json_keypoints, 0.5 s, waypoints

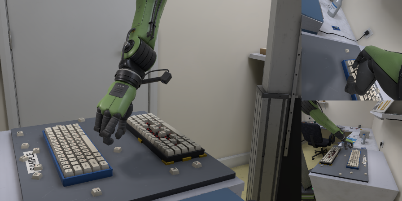R 280 -521 64, 3 -18 -98, 98 -19 7, 13, tips 17 27 106, 17 67 108, 6 43 74, -10 41 66. Base. Camera 954 -338 364, -95 -14 -28, -14 99 1
{"arm": {"points": [276.6, -499.3, 182.2, 263.8, -518.0, 63.2, 296.4, -524.5, 65.4], "thumb": [16.9, 27.0, 106.3], "index": [17.2, 67.3, 107.6], "middle": [5.8, 43.1, 73.9], "ring": [-9.6, 40.5, 65.7]}, "base": [0.0, 0.0, 0.000]}

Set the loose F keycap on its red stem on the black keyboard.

{"arm": {"points": [369.3, -514.1, 169.8, 361.1, -515.3, 48.9, 384.7, -538.8, 52.2], "thumb": [16.8, 26.7, 106.4], "index": [17.3, 67.4, 108.2], "middle": [6.3, 43.2, 73.5], "ring": [-9.6, 40.5, 65.5]}}
